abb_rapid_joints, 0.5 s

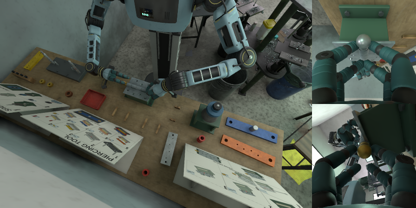R joints -16 40 -12 99 132 -68 96, 346 -128 888, 13 99 0, -40 5 -92, 21, tips 19 -19 131, 19 19 131, -19 12 130, -19 -13 129. L joints 38 45 -57 114 -97 67 44, 383 32 898, -9 -63 -77, 99 -13 0, 12, tips 19 13 130, 19 -15 131, -19 -6 128, -19 6 128. Torso joints 719. Base. Camera 732 183 1558, -39 -14 -91, -26 96 -4
T_ROB_R: MoveAbsJ [-15.9,40.4,-12.5,99.0,132.0,-67.8,95.6], vmax, fine, tool0;
T_ROB_R: g_MoveTo 21.0;
T_ROB_R: Set_thumb [18.8,-18.7,131.0];
T_ROB_R: Set_index [18.6,18.6,131.4];
T_ROB_R: Set_middle [-18.6,12.2,129.6];
T_ROB_R: Set_ring [-18.6,-13.4,129.5];
T_ROB_L: MoveAbsJ [38.1,44.7,-56.8,113.7,-97.1,66.8,44.4], vmax, fine, tool0;
T_ROB_L: g_MoveTo 11.9;
T_ROB_L: Set_thumb [18.7,13.2,130.5];
T_ROB_L: Set_index [18.6,-14.9,130.6];
T_ROB_L: Set_middle [-18.6,-5.6,127.9];
T_ROB_L: Set_ring [-18.6,5.6,128.0];
Set_torso [719.5];
Set_base [0.0,0.0,0.0];

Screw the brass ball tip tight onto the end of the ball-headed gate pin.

T_ROB_R: MoveAbsJ [-15.5,27.2,-3.7,93.4,118.9,-77.7,23.7], vmax, fine, tool0;
T_ROB_R: g_MoveTo 21.5;
T_ROB_R: Set_thumb [18.8,-19.7,131.0];
T_ROB_R: Set_index [18.6,18.7,131.4];
T_ROB_R: Set_middle [-18.6,18.2,131.1];
T_ROB_R: Set_ring [-18.6,-18.4,130.5];
T_ROB_L: MoveAbsJ [37.9,44.7,-56.9,113.4,-97.1,66.7,44.1], vmax, fine, tool0;
T_ROB_L: g_MoveTo 0.0;
T_ROB_L: Set_thumb [18.9,0.1,125.4];
T_ROB_L: Set_index [17.6,6.0,121.6];
T_ROB_L: Set_middle [-18.6,5.3,122.2];
T_ROB_L: Set_ring [-18.6,-5.6,122.3];
Set_base [0.2,0.0,0.0];
